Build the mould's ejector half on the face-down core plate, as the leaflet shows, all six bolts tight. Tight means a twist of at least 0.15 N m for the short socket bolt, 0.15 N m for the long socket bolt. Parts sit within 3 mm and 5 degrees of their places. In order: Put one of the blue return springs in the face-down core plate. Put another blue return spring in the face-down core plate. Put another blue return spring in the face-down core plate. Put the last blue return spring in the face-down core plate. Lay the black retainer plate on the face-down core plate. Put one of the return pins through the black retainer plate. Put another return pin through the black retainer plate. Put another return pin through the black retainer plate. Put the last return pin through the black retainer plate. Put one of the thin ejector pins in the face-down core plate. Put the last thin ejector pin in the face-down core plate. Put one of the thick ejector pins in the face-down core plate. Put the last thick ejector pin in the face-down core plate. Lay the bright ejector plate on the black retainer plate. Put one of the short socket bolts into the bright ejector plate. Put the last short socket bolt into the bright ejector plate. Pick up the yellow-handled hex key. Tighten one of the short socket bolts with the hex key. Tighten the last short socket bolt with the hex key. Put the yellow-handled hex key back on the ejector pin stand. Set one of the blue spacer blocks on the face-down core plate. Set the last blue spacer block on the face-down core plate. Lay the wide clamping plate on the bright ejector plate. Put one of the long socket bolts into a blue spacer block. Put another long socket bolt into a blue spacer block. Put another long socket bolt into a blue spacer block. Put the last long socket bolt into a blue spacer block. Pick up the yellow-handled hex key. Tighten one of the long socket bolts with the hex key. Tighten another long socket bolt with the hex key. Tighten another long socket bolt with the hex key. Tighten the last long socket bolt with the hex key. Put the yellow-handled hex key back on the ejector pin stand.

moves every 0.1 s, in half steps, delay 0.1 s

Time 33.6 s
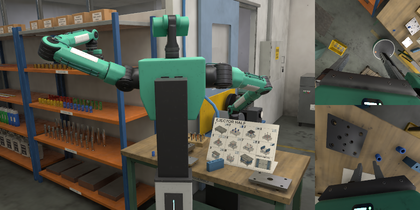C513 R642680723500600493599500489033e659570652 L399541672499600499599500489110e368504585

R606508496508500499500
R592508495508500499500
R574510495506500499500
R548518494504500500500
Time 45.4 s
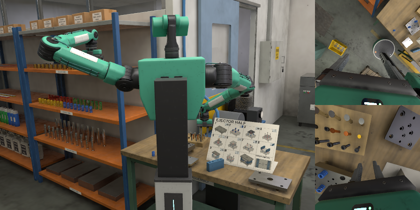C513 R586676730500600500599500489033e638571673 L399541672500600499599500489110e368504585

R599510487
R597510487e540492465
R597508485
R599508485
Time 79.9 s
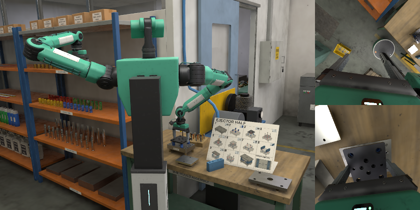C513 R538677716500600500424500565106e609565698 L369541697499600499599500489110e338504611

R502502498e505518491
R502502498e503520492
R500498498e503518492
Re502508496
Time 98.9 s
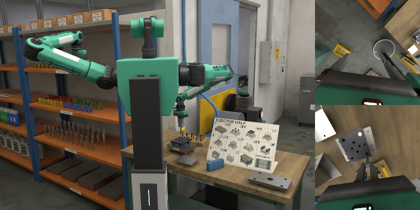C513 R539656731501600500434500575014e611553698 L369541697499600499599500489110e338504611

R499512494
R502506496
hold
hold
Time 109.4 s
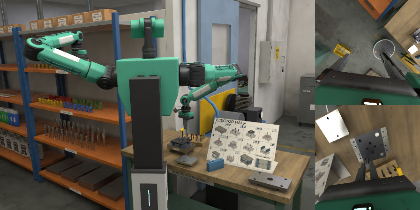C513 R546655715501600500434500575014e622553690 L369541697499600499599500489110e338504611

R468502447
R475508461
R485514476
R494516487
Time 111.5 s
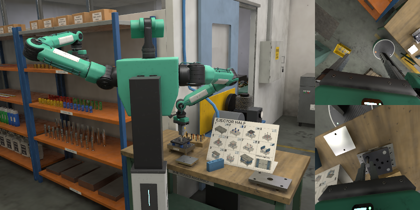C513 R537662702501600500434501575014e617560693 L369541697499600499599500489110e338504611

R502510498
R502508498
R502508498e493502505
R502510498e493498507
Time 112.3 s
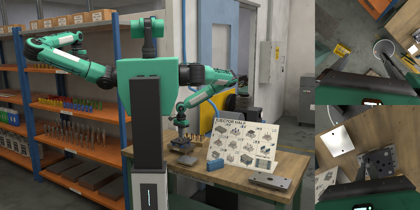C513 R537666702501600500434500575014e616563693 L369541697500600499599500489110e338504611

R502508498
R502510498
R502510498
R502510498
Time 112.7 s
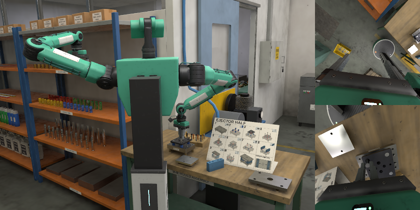C513 R538669702501600500434500575014e616564693 L369541697499600499599500489110e338504611

R502510498
R502510498
R502508500
R502508500
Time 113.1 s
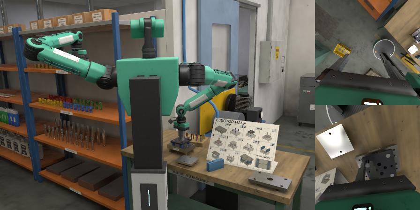C513 R538671702500600500434500575014e615566693 L369541697499600499599500489110e338504611

R500510498
R502510498
R502510498
R502510498
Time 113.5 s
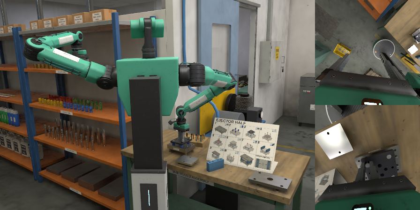C513 R537673702501600500434500575014e614567693 L369541697499600499599500489110e338504611

R502510498
R500506498
hold
hold
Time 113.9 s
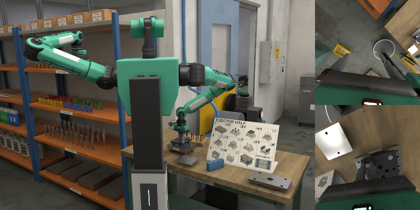C513 R538676702501600500434500575014e614569693 L369541697499600499599500489110e338504611

R502500498
hold
R502500498500500500510
R502500498500500500509
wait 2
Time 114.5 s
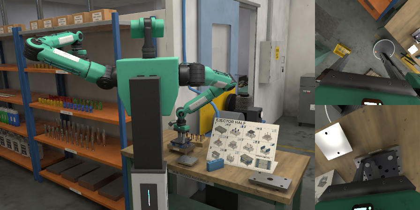C513 R537676702501600500434500575023e614569693 L369541697499600499599500489110e338504611

hold
hold
R502488498
R504476500
R514464513
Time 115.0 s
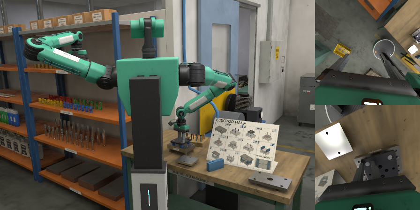C513 R537674702500600500434500575023e614568693 L369541697500600499599500489110e338504611

R530462529e517460494
R548476551e523458489
R562496567
R569506575
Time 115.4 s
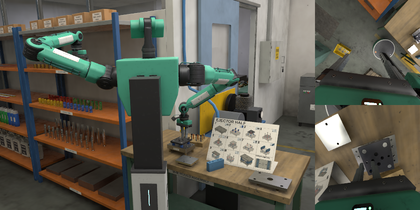C513 R545668711500600500434500575023e618561692 L369541697500600499599500489110e338504611

R569506579
R572506580
R569506579
R571506578
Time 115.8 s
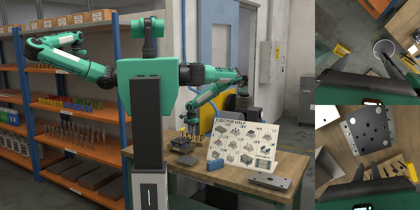C513 R560670729500600500434501575023e622558689 L369541697499600499599500489110e338504611

R571506578e496498504
R569506577
R567506577
R560506568
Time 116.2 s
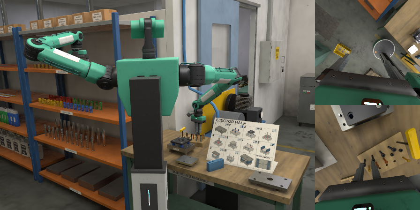C513 R576672746500600499434501575023e622558689 L369541697499600499599500489110e338504611

R553506556
R542508546
R532514533
R518518520
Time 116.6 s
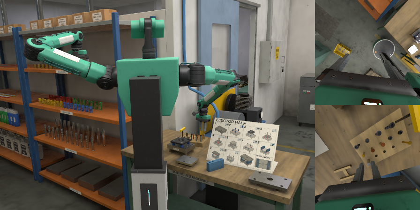C513 R586674758500600499434501575023e619562691 L369541697499600499599500489110e338504611

R509518509
R504514500
R502506498
hold
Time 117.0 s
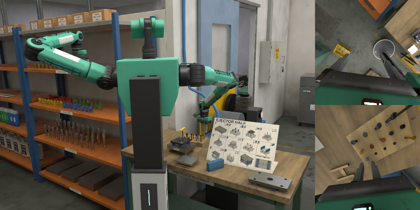C513 R588677760501600499434501575023e617565692 L369541697499600499599500489110e338504611

hold
hold
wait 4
R502510498
R500518498
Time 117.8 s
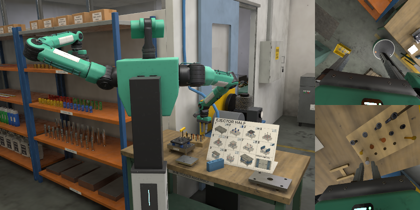C513 R588678760501600500434501575023e617566692 L369541697499600499599500489110e338504611

R500520498
R502516498
R502508498
hold
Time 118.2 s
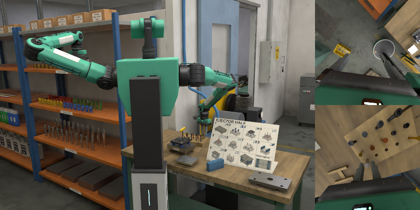C513 R588682760501600499434501575023e615568692 L369541697499600499599500489110e338504611

hold
R500498498500500500477
hold
hold
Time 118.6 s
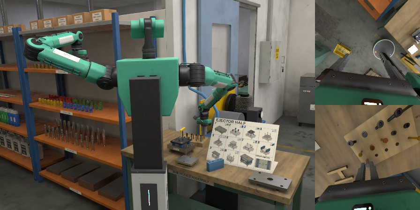C513 R588682760501600499434501575014e615569693 L369541697499600499599500489110e338504611

hold
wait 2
R502486498
R502472498
R502462496
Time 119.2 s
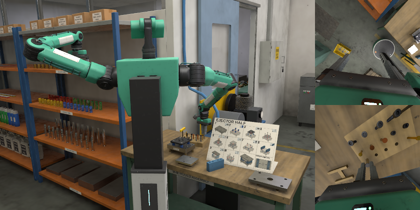C513 R588680760501600500434501575014e616568692 L369541697499600499599500489110e338504611

R500454496e508470501
R500440498
R497428494
R483432476
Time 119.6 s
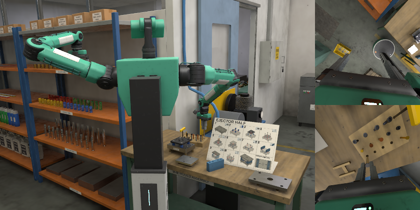C513 R588669760501600500434501575014e619561691 L369541697499600499599500489110e338504611

R467442458
R449460439
R437480427
R432490419e506484495
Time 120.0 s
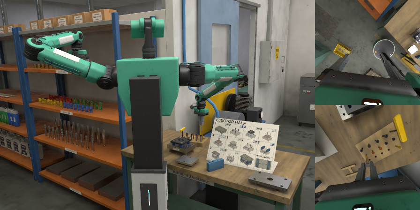C513 R579659750501600500434501575014e624553687 L369541697499600499599500489110e338504611

R432490419
R430490419
R432490421
R441490428
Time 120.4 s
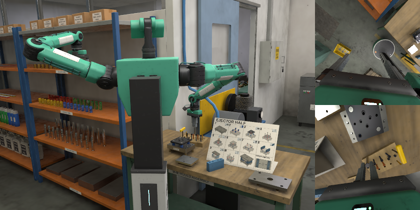C513 R564657733501600500434501575014e625550686 L369541697499600499599500489110e338504611

R448492438
R458500450
R467506461e487504514
R481514474
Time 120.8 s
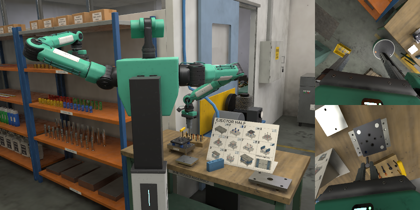C513 R553656721501600500434501575014e624551687 L369541697499600499599500489110e338504611

R493516489
R499514494
R502506496
hold
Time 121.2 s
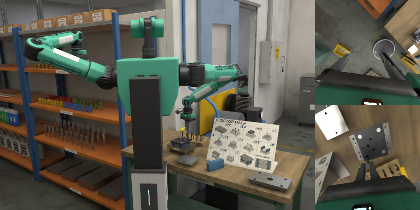C513 R551659719501600500434501575014e622553689 L369541697499600499599500489110e338504611

hold
hold
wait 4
R502502498
R502506498
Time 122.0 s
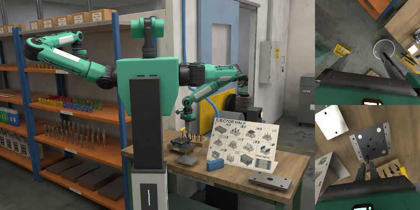C513 R551659719501600500434501575014e622553689 L369541697499600499599500489110e338504611

R502508496
R502510496
R502510498
R502510498
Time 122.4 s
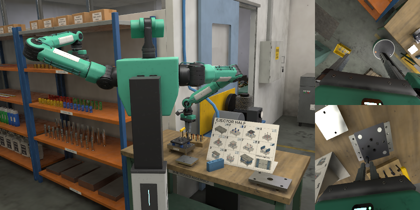C513 R551662718501600500434501575014e622554689 L369541697499600499599500489110e338504611

R502510498
R502510498
R500510498
R500510498
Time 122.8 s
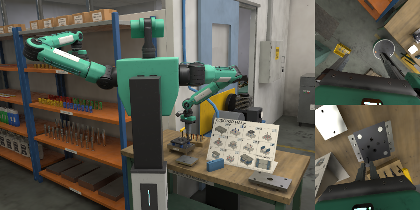C513 R551664718501600500434501575014e622555689 L369541697499600499599500489110e338504611

R502510498
R502510498
R502510498
R502508498
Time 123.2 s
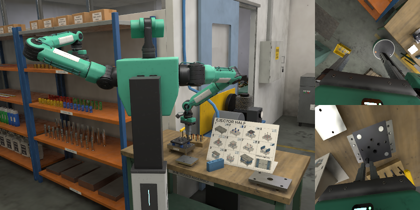C513 R551667718501600500434501575014e621557690 L369541697499600499599500489110e338504611

R502508498
R500510498
R500510498
R502510498
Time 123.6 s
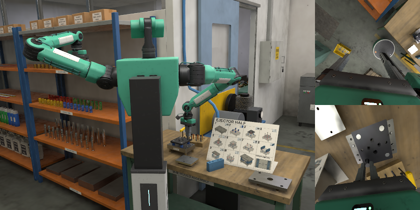C513 R551669718501600500434501575014e620559690 L369541697499600499599500489110e338504611

R502510498502500502500
R502510498
R502510500
R502510498
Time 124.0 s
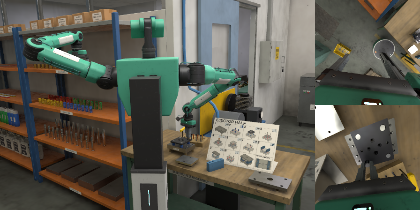C513 R551672718500600500434500575014e620560690 L369541697499600499599500489110e338504611

R502510498
R500510498
R500510498
R502508498
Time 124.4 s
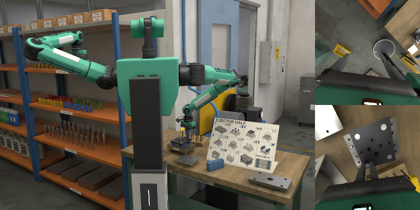C513 R551674718500600500434500575014e619562690 L369541697499600499599500489110e338504611

R502506500
hold
hold
hold
R500500498500500500510
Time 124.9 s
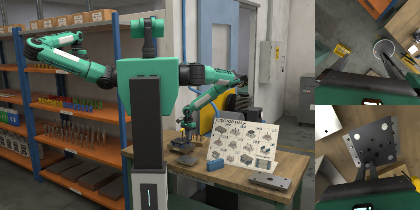C513 R551676718500600500434500575014e619563690 L369541697499600499599500489110e338504611

R500500498500500500509
hold
hold
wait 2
R502486498e500490502
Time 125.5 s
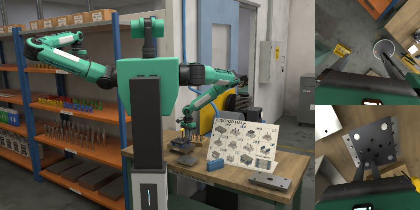C513 R551676719500600500434500575023e619563690 L369541697499600499599500489110e338504611

R504472500e504476502
R513462511e511472495
R527462523500500500497
R545480541
